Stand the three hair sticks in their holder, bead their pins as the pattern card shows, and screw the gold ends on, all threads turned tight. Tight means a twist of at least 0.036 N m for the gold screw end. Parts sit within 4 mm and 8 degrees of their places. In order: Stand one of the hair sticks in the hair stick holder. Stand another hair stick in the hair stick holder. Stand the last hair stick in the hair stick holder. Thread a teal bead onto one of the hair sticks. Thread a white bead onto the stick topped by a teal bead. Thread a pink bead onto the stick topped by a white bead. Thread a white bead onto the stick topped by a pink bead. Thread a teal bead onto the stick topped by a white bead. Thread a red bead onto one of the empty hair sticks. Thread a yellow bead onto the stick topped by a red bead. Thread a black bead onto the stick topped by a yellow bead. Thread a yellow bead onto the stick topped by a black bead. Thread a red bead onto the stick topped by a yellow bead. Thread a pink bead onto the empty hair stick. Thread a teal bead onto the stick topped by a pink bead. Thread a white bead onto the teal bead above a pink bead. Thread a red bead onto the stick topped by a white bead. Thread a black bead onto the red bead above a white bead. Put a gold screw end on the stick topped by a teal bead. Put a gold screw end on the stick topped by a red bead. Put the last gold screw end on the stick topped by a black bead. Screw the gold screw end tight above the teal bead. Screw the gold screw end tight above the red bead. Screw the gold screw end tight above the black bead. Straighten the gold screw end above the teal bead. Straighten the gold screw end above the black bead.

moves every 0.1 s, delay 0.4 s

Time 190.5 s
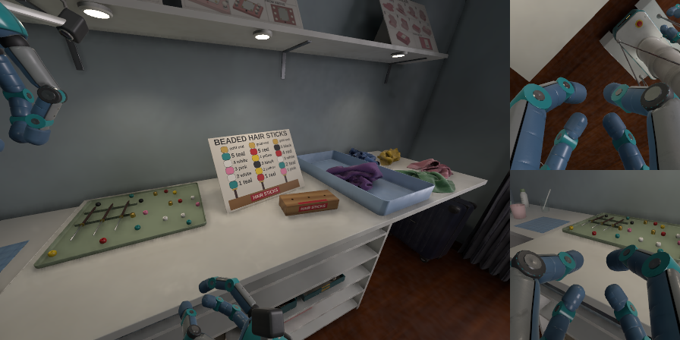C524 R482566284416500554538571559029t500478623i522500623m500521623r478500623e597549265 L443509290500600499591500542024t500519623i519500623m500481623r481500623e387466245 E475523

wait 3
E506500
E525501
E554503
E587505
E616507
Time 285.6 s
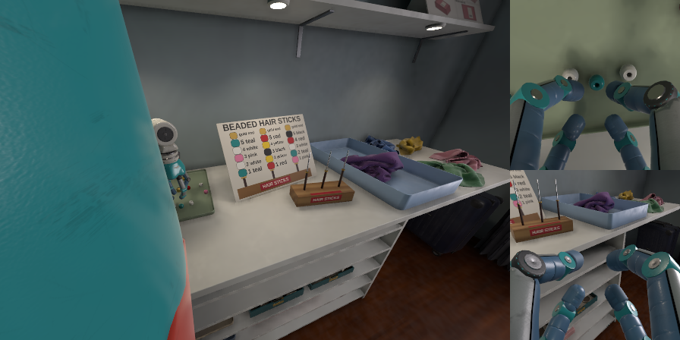C528 R556564253543500590564571469029t500478623i522500623m500521623r478500623e551547137 L435587368500600500557500582029t500521623i521500623m500479623r479500623e391508318 E558528

L500508500
hold
hold
hold
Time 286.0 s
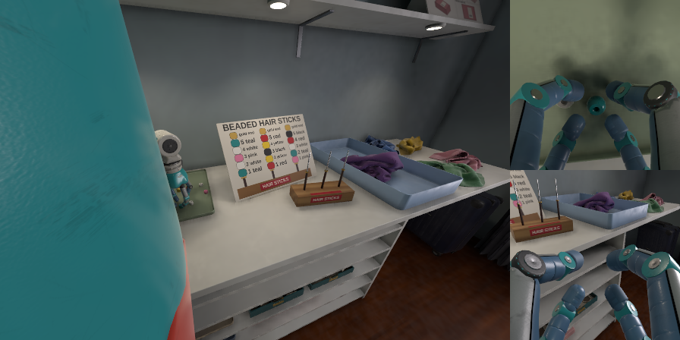C528 R556564253543500590564571469029t500478623i522500623m500521623r478500623e551547137 L435596369499600500557500582029t500521623i521500623m500479623r479500623e394512318 E558528

hold
L500499499t500496500i495500500m500504500r503500500
L500499497t500495500m500505500r504500500
L500499496t500495500i495500500m500505500r504500500
L501499497t500495500i494500500m500505500r504500500
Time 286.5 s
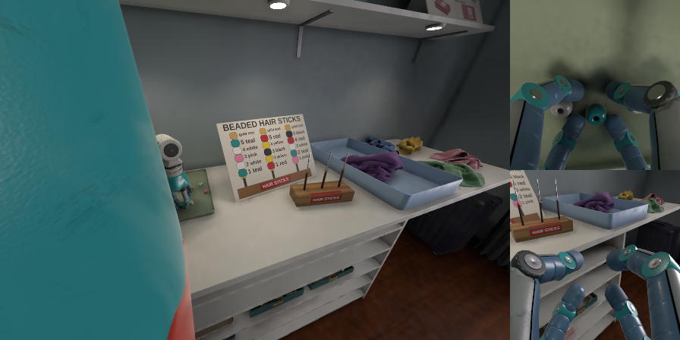C528 R556564253543500590564571469029t500478623i522500623m500521623r478500623e551547137 L435598369499600500557500582029t500521623i521500623m500479623r479500623e395513318 E558528

L501499498t500495500i494500500m500505500r504500500
Lt500495500i494500500m500505500r504500500
Lt500495500i494500500m500506500r505500500
Lt500499499i498500499m500502499r501500499
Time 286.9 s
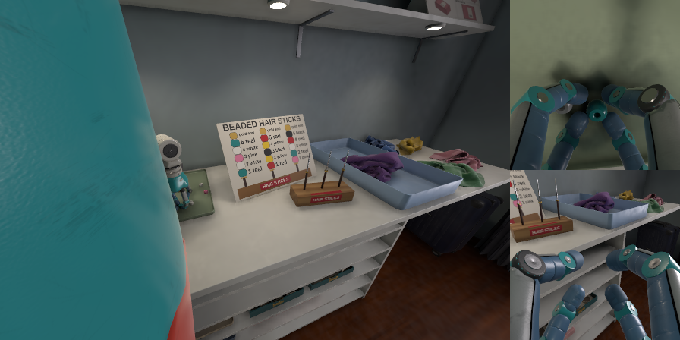C528 R556564253543500590564571469029t500478623i522500623m500521623r478500623e551547137 L435598368499600501557500582019t500516623i516500623m500483623r482500623e395513318 E558528

Lt500495497i493500496m500507496r506500497
Li492500495m500508495r507500496
hold
L500496500i494500497
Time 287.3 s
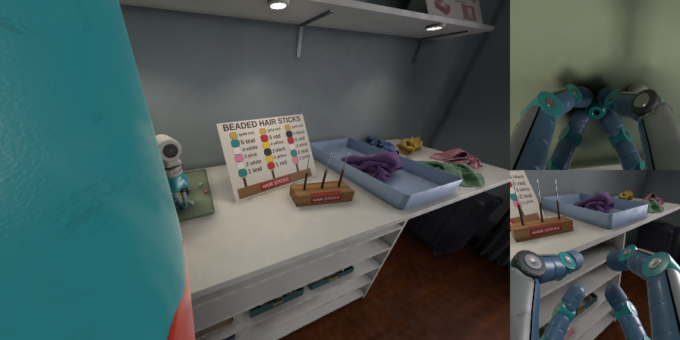C528 R556564253543500590564571469029t500478623i522500623m500521623r478500623e551547137 L436598368499600501558500582013t500513624i512500625m500486624r485500624e394513318 E558528

L500482500m500507497
L500466500e490484500
L500453500500501500500e487477500
L502448499
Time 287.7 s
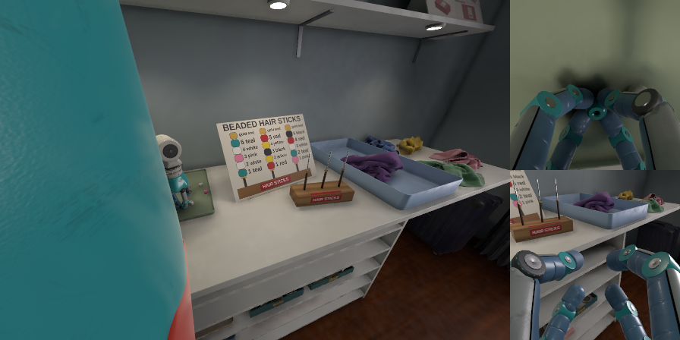C528 R556564253543500590564571469029t500478623i522500623m500521623r478500623e551547137 L436598368499600500557500582012t500512623i511500623m500487623r485500623e394513318 E558528

L512449498
L524455497
L537465497500501500500
L547475497
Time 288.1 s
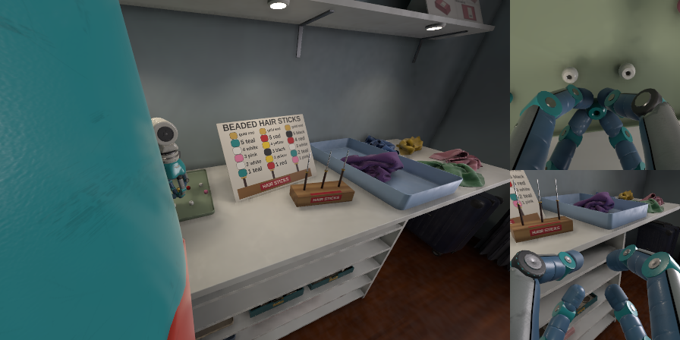C528 R556564253543500590564571469029t500478623i522500623m500521623r478500623e551547137 L436583368499600501558500581012t500512623i511500623m500487623r486500623e391507318 E558528

L550481496499501500500
L551482495
L551482495500501499500
L552482495500501499500
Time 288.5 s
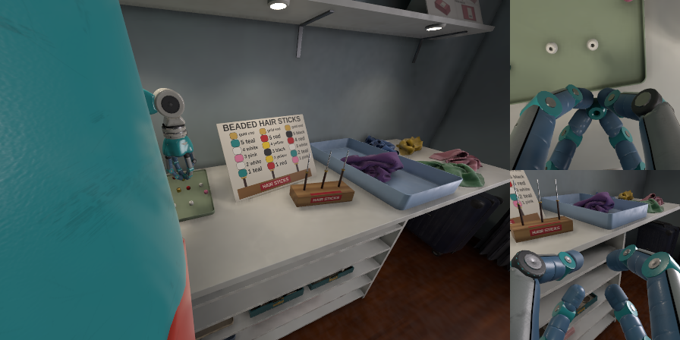C528 R556564253543500590564571469029t500478623i522500623m500521623r478500623e551547137 L448566367499600501559500581012t500512623i511500623m500487623r486500623e390499323 E558528

L551482495e538509526
L551482496500501500500e542511524
L551482495
L552482495500501499500e546502522
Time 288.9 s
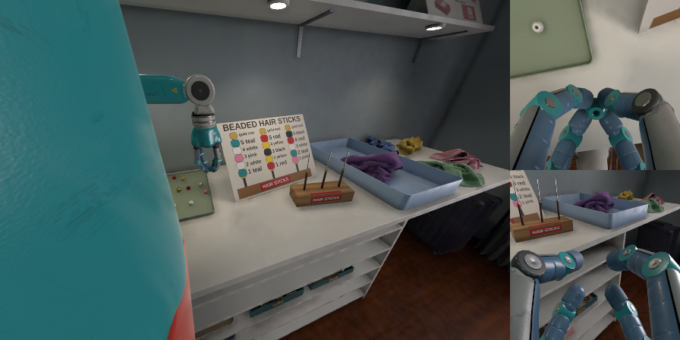C528 R556564253543500590564571469029t500478623i522500623m500521623r478500623e551547137 L470559365500600501560500580012t500512623i511500623m500487623r486500623e402500335 E558528

L551482495e547495521
L551482496e547490520
L551483499500501500500e549488517
L551485503e551490513
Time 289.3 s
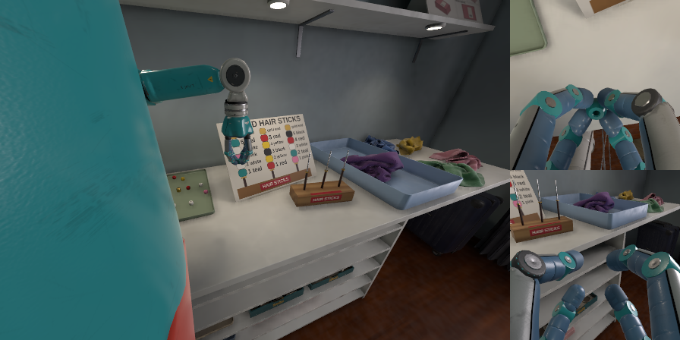C528 R556564253543500590564571469029t500478623i522500623m500521623r478500623e551547137 L492551363499600500561500579012t500512623i511500623m500487623r486500623e420504346 E558528

L551487510500502499500
L550491516
L548494523500502499500
L546497527500502499500
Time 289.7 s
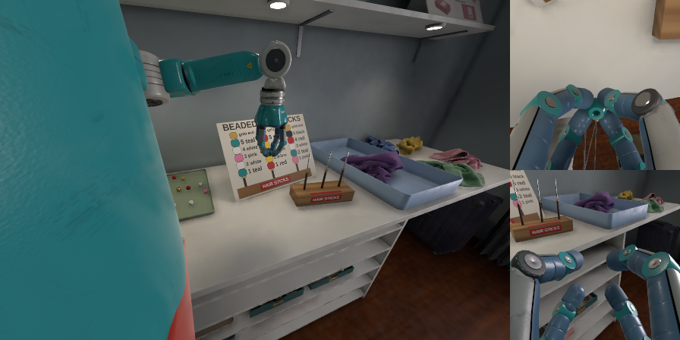C528 R556564253543500590564571469029t500478623i522500623m500521623r478500623e551547137 L515545362499600500562500578012t500512623i511500623m500487623r486500623e441500354 E558528

L541498526500502499500
L534499522500502499500
L520499514
L507499505
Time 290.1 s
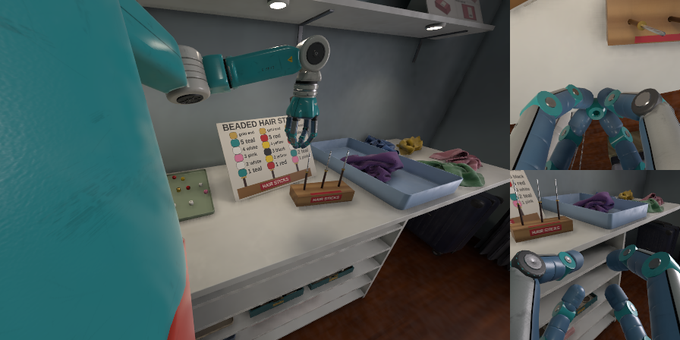C528 R556564253543500590564571469029t500478623i522500623m500521623r478500623e551547137 L536542370500600500564500577012t500512623i511500623m500487623r486500623e463499356 E558528

L499498500501500500500
hold
L499500500
L499505504
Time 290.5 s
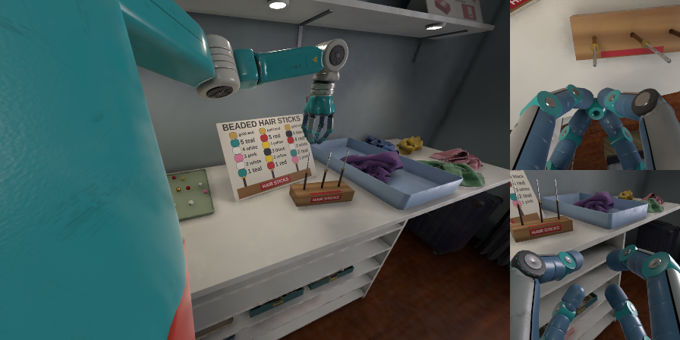C528 R556564253543500590564571469029t500478623i522500623m500521623r478500623e551547137 L548542377500600499566501575012t500512623i511500623m500487623r486500623e480495353 E558528

L498510508
L497513510
L497513510
L498510506
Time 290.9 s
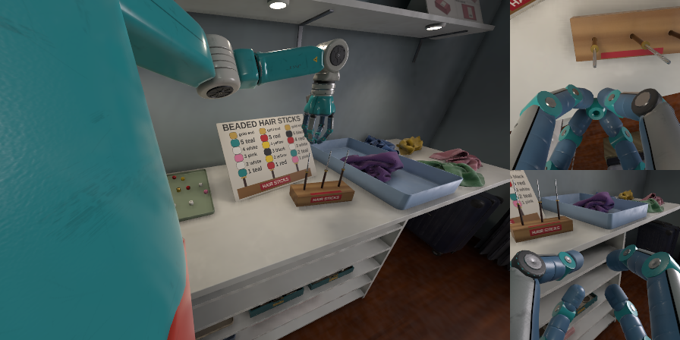C528 R556564253543500590564571469029t500478623i522500623m500521623r478500623e551547137 L548542378500600500566500575012t500512623i511500623m500487623r486500623e480495353 E558528

L499508502
L500507500
L500506499
L500506499
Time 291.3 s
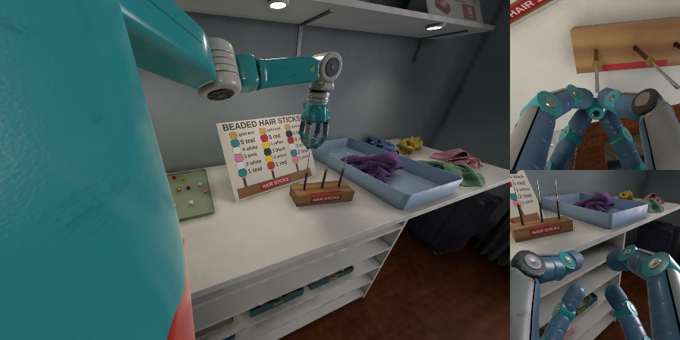C528 R556564253543500590564571469029t500478623i522500623m500521623r478500623e551547137 L547548382500600500566500575012t500512623i511500623m500487623r486500623e481496352 E558528

L499505499
L499503500
hold
hold
